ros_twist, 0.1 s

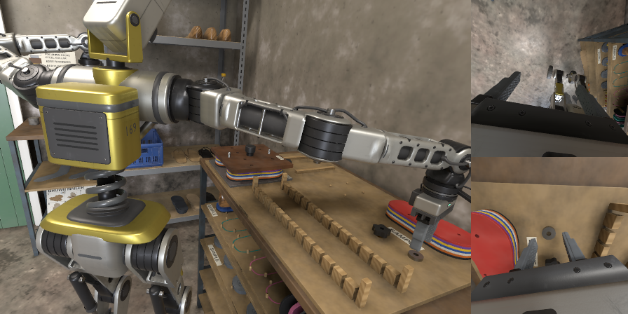R -13 -760 62, 0 0 -100, -71 70 0, 50. L 331 269 235, 0 0 -100, 0 -100 0, 110. Base. Camera -613 -384 439, 93 11 -35, 15 -99 7

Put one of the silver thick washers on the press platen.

right_twist: {linear: {x: 0.005, y: -0.002, z: -0.050}, angular: {x: -0.04, y: -0.02, z: -0.04}}
right_gripper: {position: 0.050}
left_twist: {linear: {x: 0.000, y: 0.000, z: 0.000}, angular: {x: 0.00, y: 0.00, z: 0.00}}
left_gripper: {position: 0.110}
cmd_vel: {linear: {x: 0.000, y: 0.000}, angular: {z: 0.00}}
